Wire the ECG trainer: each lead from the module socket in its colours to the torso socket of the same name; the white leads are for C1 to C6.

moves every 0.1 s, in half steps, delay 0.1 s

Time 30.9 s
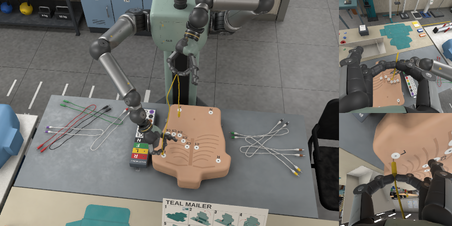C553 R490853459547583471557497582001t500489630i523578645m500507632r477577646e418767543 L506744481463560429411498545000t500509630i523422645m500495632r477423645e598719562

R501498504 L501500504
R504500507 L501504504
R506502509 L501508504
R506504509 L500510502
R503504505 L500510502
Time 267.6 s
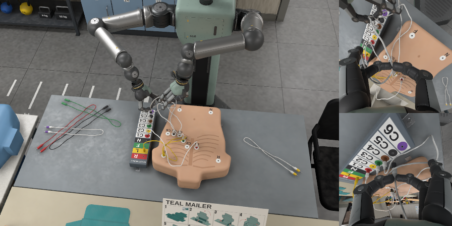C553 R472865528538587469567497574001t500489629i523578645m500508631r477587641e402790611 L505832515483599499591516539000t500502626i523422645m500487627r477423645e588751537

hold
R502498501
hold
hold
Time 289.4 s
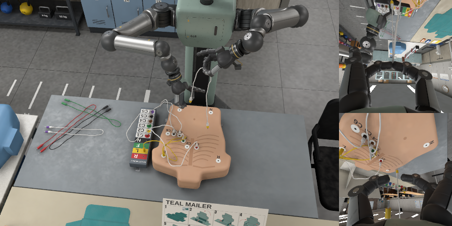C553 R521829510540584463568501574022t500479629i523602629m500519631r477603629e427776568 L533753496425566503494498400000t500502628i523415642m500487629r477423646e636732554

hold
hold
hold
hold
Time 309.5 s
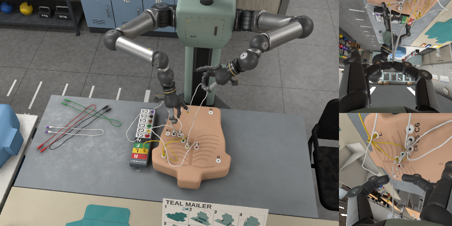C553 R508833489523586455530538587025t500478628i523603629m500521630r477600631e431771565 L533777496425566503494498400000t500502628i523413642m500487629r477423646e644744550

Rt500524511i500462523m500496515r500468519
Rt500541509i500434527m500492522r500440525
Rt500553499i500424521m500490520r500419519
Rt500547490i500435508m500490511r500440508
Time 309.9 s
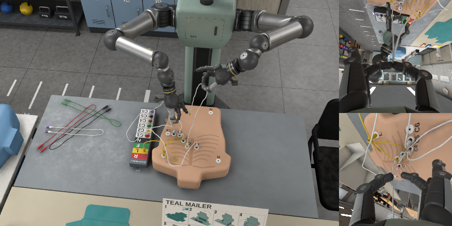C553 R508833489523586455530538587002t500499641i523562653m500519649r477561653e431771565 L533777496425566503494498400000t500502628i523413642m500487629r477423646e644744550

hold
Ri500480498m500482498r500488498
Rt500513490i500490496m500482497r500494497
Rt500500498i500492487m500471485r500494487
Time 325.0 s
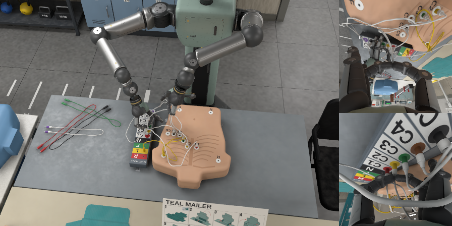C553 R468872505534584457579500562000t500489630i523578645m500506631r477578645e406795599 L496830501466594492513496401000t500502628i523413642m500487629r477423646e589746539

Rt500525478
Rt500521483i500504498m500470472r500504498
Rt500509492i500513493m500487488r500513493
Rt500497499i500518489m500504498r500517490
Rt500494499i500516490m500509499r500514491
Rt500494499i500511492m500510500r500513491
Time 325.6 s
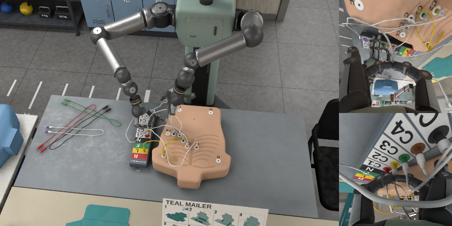C553 R468872505534584457579500562006t500487629i523596635m500510630r477594636e406795599 L496830501466594492513496401000t500502628i523413642m500487629r477423646e589746539

Ri500509493m500508501r500510492
Rt500498500m500503501
hold
R497486505t500497500i500503497m500503500 L509506504496504499500
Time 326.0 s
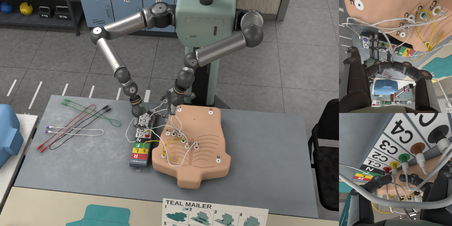C553 R468871505534584457579500562014t500483629i523601631m500515631r477602630e406795599 L496830501466594492513496401000t500502628i523413642m500487629r477423646e589746539

R494470508t500496500m500504500 L518516508491508498500
R491448513t500496500 L526530514487512497500
R492432516i500503497 L532542515484516496500
R498420509 L539558515478520495500
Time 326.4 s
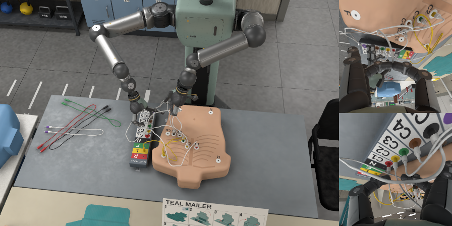C553 R465859508534584457579500562021t500480629i523600631m500519631r477602629e404791603 L502838503468593485502485401000t500502628i523413642m500487629r477423646e593746539

R504410499 L543576516473526492500
R512424489 L537578516471528491500
R515448486 L530566511471528493500e493510496
R510472489 L518520508480520495500
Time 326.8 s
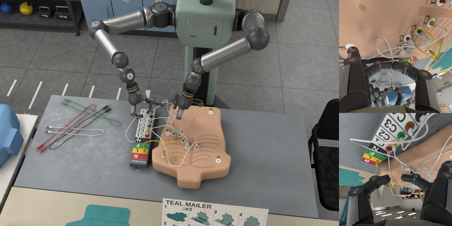C553 R467845505534584457579500562022t500480629i523600631m500519631r477602629e405787600 L509853505469591472481466408000t500502628i523413642m500487629r477423646e595749537

L507460504491508498500
L501428504
L503422503i500497498
L502446501t500498500i500496497m500510498r500495497
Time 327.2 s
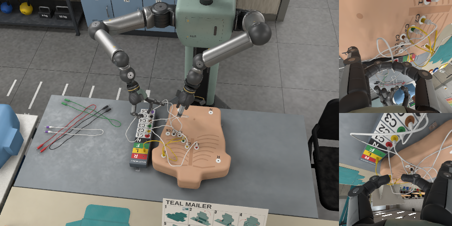C553 R467845505534584457579500562022t500480629i523600631m500519631r477602629e405786600 L509840505469590471479463409000t500502628i523413641m500487629r477423646e598741541

R502498501 L502474501t500523514i500492494m500485514r500486492
L504488501t500552517i500486489m500463517r500481489
L505488503t500557513m500453514
L506484507r500487491
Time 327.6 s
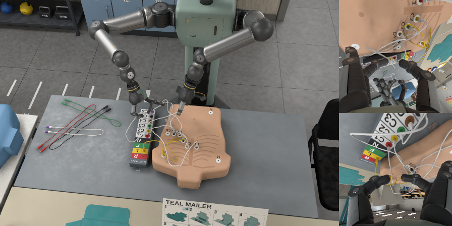C553 R467845505534584457579500562022t500480629i523600631m500519631r477602629e405786600 L509836505469590471480464409059t500536646i523406636m500459647r477405636e599739542

L506480507m500481500r500492494
L506476507t500511499i500494495
L506476507r500497497
L507480504
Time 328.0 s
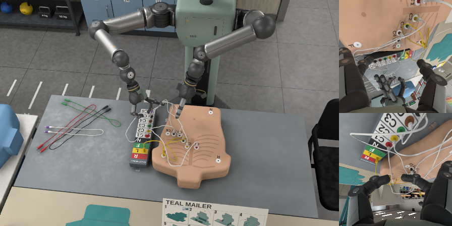C553 R467845505534584457579500562022t500480629i523600631m500519631r477602629e405786600 L510832506469590471479464409103t500561645i523400631m500441647r477399630e601737543

L507482502e500488508
L505488503
hold
hold
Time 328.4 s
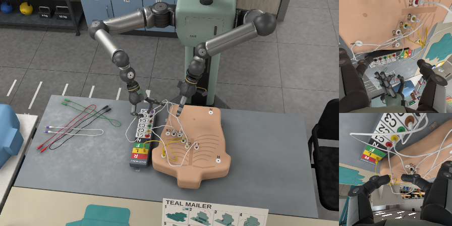C553 R467845505534584457579500562022t500480629i523600631m500519631r477602629e405786600 L511830507469590471480464409102t500561645i523398629m500441647r477398629e601735545

hold
L510476506501500498500t500497500m500503500
R502494501 L519452510503498495500t500493500m500506500
R503486503 L536438512510494489500t500490500m500509500
R503476503 L554446509519488485500t500490500m500511500
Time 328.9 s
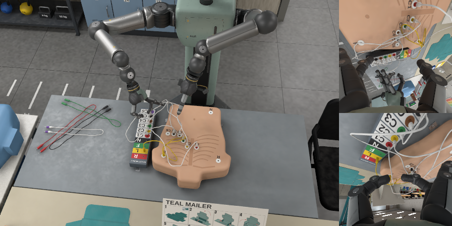C553 R467844505534584457579500562022t500480629i523600631m500519631r477602629e405786600 L513823508472592473480466408096t500558645i523398629m500444647r477398629e603730548

R502462501 L562504493529478483500t500492500m500512498
R502452500 L558568477533470484500t500494500m500512494
R501456498 L540596471533466490500t500495500m500512490e475560457
R504464499 L522594474528466497500t500494497m500511486e479566458
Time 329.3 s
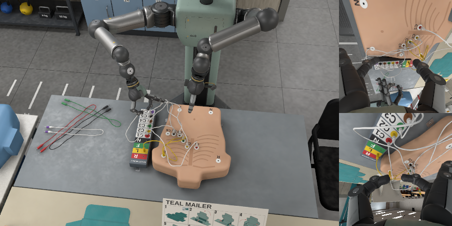C553 R467835505534584457579500562022t500480629i523600631m500519631r477602629e406783599 L526831505487599492498492400070t500549645i523398629m500461641r477398629e601737544

R503474503e503484495 L504570484521472503500t500492494m500510489e483558465
R503482505 L494542493516478504500t500491491m500510493
R503490503 L494516500509488504500t500491488m500510498
L499502502502496501500t500491488m500510499
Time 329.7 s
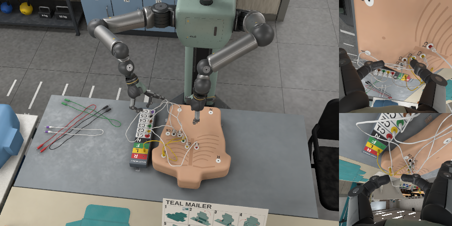C553 R467832505534584457579500562022t500480629i523600631m500519631r477602629e406781599 L526842502485599503514505401047t500538638i523398629m500473631r477398629e599746538

L500498502t500491491m500505500
Lt500492496m500505500
Lt500494499m500505500
Lt500494500m500504500 B501498499
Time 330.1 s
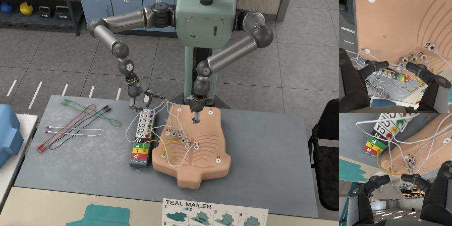C553 R467832505534584457579500562022t500480629i523600631m500519631r477602629e406781599 L525842502485599503514505401032t500530628i523398629m500479631r477398629e599746538

Lt500494501 B503492497
R500498502 Lt500494500 B506483494
B509474491
Lt500496500 B512466487
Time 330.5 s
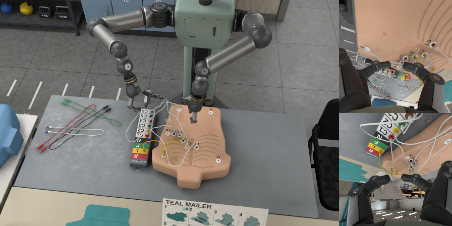C553 R459831505533584457580500561022t500480629i523600631m500519631r477602629e399781599 L517842501485599503513505401023t500523629i523398629m500482630r477398629e591746536

Lt500499500 B514457484
Lt500498499i500501501m500506498r500501501 B516452482
Lt500499500i500500499m500501500r500499500 B518446480
Lt500499499m500502499 B519442478
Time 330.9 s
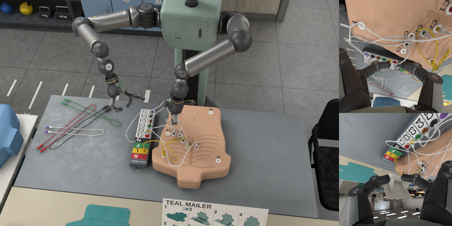C553 R434831506531584455582500557022t500480629i523600631m500519631r477602629e375781604 L492842499485599504508505400019t500521629i523398630m500485630r477398629e563746530

Lt500498500m500497501 B520439477
Lt500498500m500498501 B521437476
Li500498498 B521436476
B521436476
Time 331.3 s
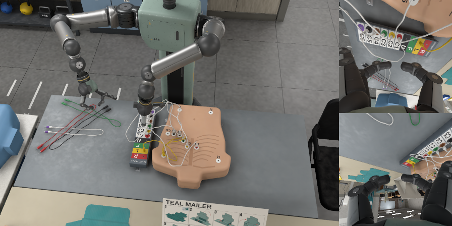C553 R396832509528584453586500551022t500480629i523600631m500519631r477602629e344781611 L454842499486599505501505400018t500520629i523401633m500483630r477398630e526746524

Li500498498 B520440477
B520441478
Li500495496 B518446480
B516452482
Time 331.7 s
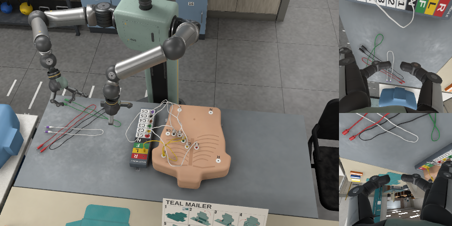C553 R360832515524584451589500545022t500479629i523600631m500519631r477602629e316781620 L417842500486599506494505400018t500519629i523403634m500483631r477398630e492746520

B514460484
B512466487
Li500498498 B508475490
B505483494
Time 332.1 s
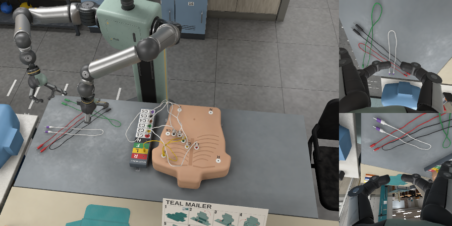C553 R337832520522584450591500541022t500479629i523600631m500519631r477602629e300781626 L392842503487599506490505401018t500519629i523399630m500483631r477398630e472746520

B503492497
Li500498498
Li500497497
hold
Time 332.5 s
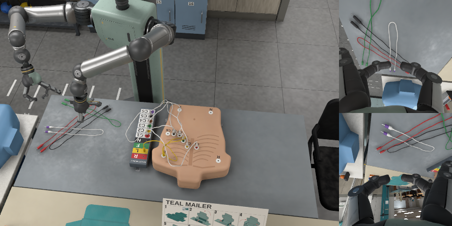C553 R333831521522584450592500540022t500479629i523600631m500519631r477602629e298781627 L389842504486599506489505401018t500519629i523400631m500483631r477398630e469746519

hold
hold
hold
hold
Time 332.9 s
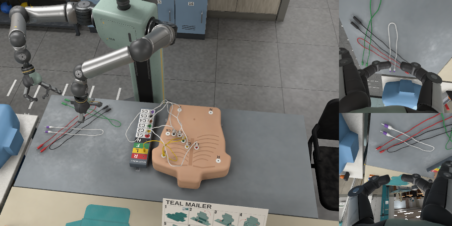C553 R333832521522584450592500540022t500479629i523600631m500519631r477602629e298781627 L388842504486599506489505401018t500519629i523399631m500483631r477398630e469746520

hold
L499522502
R502498501 L493550506500502500500
L491572506
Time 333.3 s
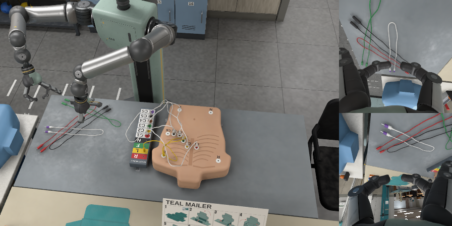C553 R333831521522584450592500540022t500479629i523600631m500519631r477602629e298781627 L388845504486599507489505401018t500519629i523399631m500483631r477398630e467749518

L491582506500504500500
R502498501 L493588506
L495592505500504502500
L497592505e473556492
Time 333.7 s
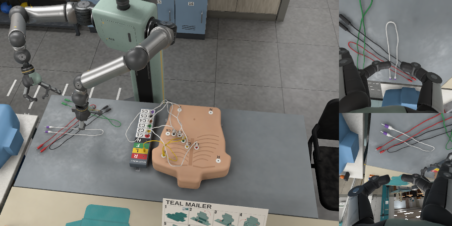C553 R333832521522584450592500540022t500479629i523600631m500519631r477602629e298781627 L385864505487599507486506401018t500519629i523399631m500483631r477398630e462761515

L499592504
L499582502498502500500
L500572502
L502552501e491548496
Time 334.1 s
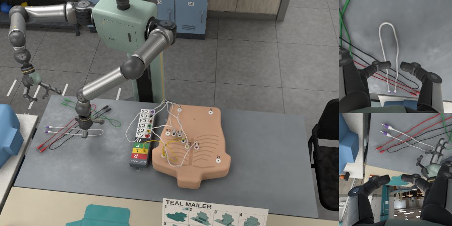C553 R333832521522584450592500540022t500479629i523600631m500519631r477602629e298781627 L385883505487599508484506401018t500519629i523399631m500483631r477398630e457772515

L502534501e500542494
L502518501e503526495
L502510501t500498500i500498498m500502500r500499499
Lt500496501m500505500
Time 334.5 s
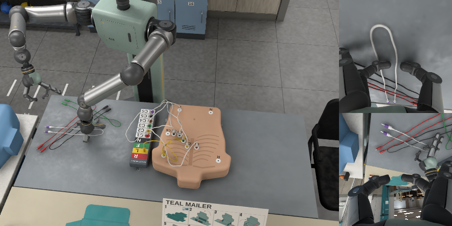C553 R333832521522584450592500540022t500479629i523600631m500519631r477602629e298781627 L384890505486599507485505401017t500518628i523399631m500483630r477398630e457778514

hold
Lm500505500
Lt500498502m500504501
Lt500498502m500504501
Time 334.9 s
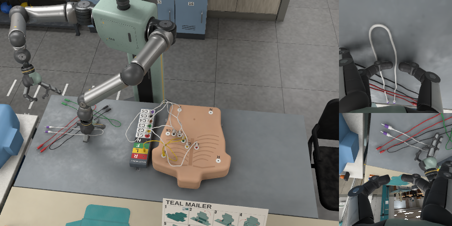C553 R333832521522584450592500540022t500479629i523600631m500519631r477602629e298781627 L384890505486599507485505401009t500515627i523400632m500488630r477399631e457778514

Lm500504501
Lt500497501m500505500
Lt500497501m500505500
Lt500497501
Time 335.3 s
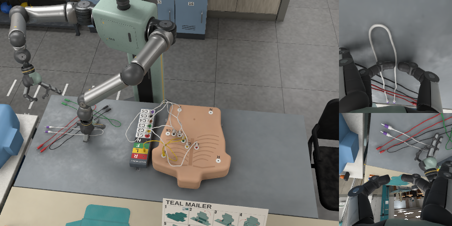C553 R333832521522584450592500540022t500479629i523600631m500519631r477602629e298781627 L384890505486599507485504401002t500513628i523400632m500493630r477399631e457778514

Lt500497501m500504500
Lt500497501m500504500
Lt500497501m500505500
Lt500499500m500503499
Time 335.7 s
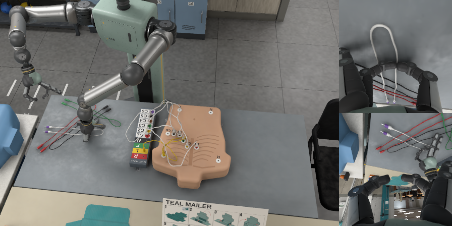C553 R333832521522584450592500540022t500479629i523600631m500519631r477602629e298781627 L384890505486599507485505401000t500511628i523400632m500496631r477399631e457778514

Lt500494497i500500499m500510494r500501501
Lt500490494i500503502m500517488r500504503
Lt500488493i500506505m500519486r500507506
Li500506505r500507506
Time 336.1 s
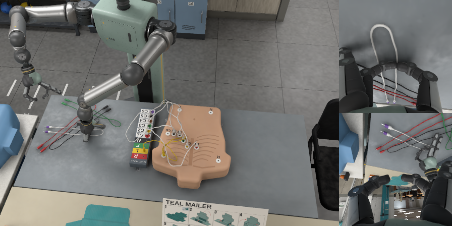C553 R333832521522584450592500540022t500479629i523600631m500519631r477602629e298781627 L384890505487599507485505401000t500510628i523403634m500496630r477402634e457778514

Li500507505r500506505
Li500507505r500506504
hold
Lr500503502
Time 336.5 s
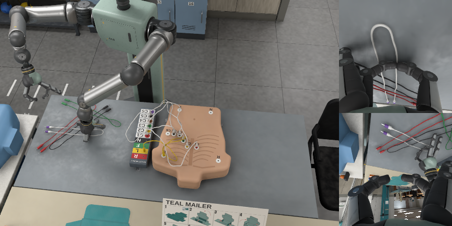C553 R333832521522584450592500540022t500479629i523600631m500519631r477602629e298781627 L384890505487599508485506401000t500510628i523404635m500496630r477411640e457778514

hold
hold
L502488501
L502470501
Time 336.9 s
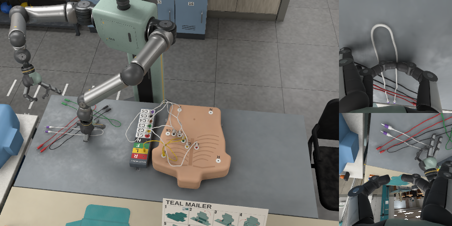C553 R333832521522584450592500540022t500479629i523600631m500519631r477602629e298781627 L384889505487599508485506401000t500510628i523406637m500496631r477412641e457778514

L500454502i500507504m500520485r500499499
L499444504t500489493i500506504m500518487
L493438504t500493496i500507504m500513492r500499499
L489432505t500494497i500507504m500510494
